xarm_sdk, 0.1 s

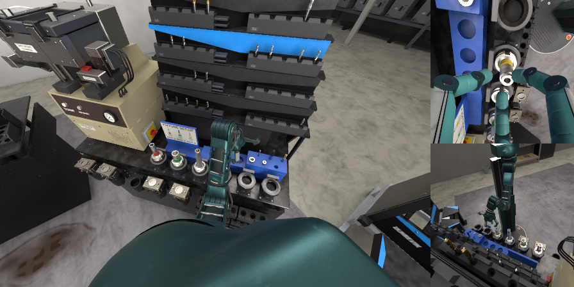R 361 -314 261, 0 0 -100, -29 96 0, 32, tips 0 -25 152, 21 12 152, -21 12 152. Base. Head -35 52. Camera 92 -42 835, 50 -35 -79, -57 -82 0
arm.set_servo_cartesian([360.5, -314.4, 261.1, -179.9, 0.2, -163.2])
arm.set_gripper_position(183)
arm.move_thumb(0.0, -24.7, 152.0)
arm.move_index(20.8, 12.0, 151.7)
arm.move_middle(-20.6, 11.9, 152.0)
base.move(0.0, 0.0, 0.0)
head.move(-35.1, 52.1)

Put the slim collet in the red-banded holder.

arm.set_servo_cartesian([341.2, -356.0, 273.0, -179.9, 0.2, -172.2])
arm.set_gripper_position(177)
arm.move_thumb(0.0, -24.7, 153.0)
arm.move_index(21.8, 12.0, 152.7)
arm.move_middle(-21.6, 12.9, 153.0)
head.move(-34.9, 52.1)
